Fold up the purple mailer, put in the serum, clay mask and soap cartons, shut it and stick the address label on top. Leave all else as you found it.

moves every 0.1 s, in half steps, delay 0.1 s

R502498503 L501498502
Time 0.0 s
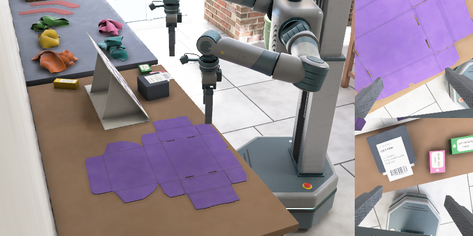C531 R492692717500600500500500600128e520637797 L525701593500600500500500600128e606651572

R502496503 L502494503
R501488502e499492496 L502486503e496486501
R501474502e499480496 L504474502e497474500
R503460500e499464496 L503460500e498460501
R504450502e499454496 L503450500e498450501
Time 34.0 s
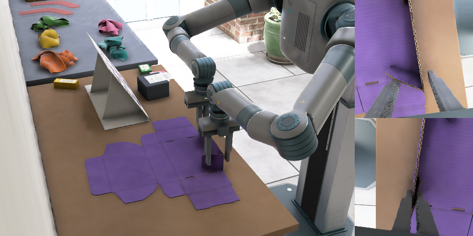C531 R522727600500600500405500470009e499655682 L533728558500600500596500530033e571652485

L507498524
L506498508
hold
hold
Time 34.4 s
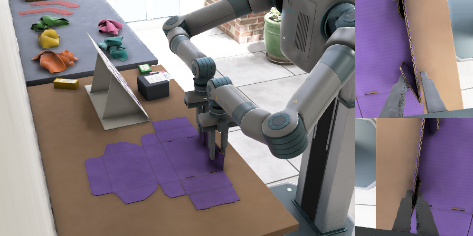C531 R522727600500600500405500470009e499655682 L533728562500600500596500530028e569653486

L502498502500502500471
hold
hold
R504498502500498500500 L502498502
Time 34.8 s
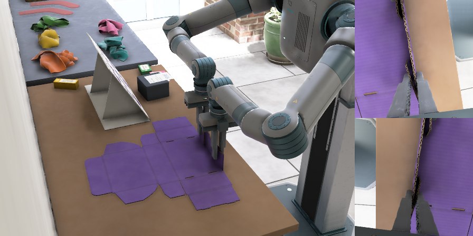C531 R521727600500600500404500470009e499655682 L533728562500600500596500529010e569653486

hold
hold
hold
hold
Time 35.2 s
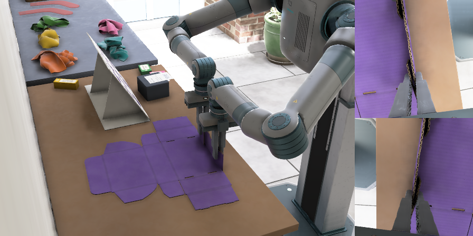C531 R522727600500600500404500471009e499655682 L534728562500600500596500530009e569653486

L504496502
hold
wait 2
R498498500500498500519
R498496500
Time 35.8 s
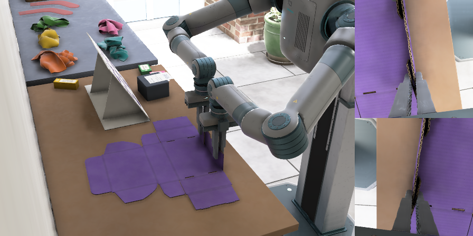C531 R522727600500600500405500470023e499655682 L534728563500600500596500529009e569653486

hold
R502488500
R500450500
R498410498500502500500
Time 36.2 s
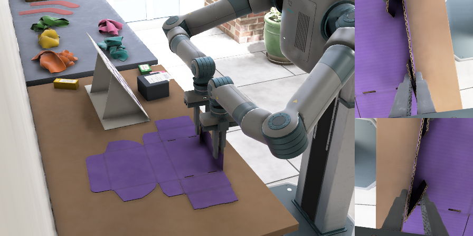C531 R521725600500600500405500470028e498654682 L534727563500600500596500529009e569653486

R488402494500512500500
R478422489500522500503
R470454485500534500500
R464476483502542500500
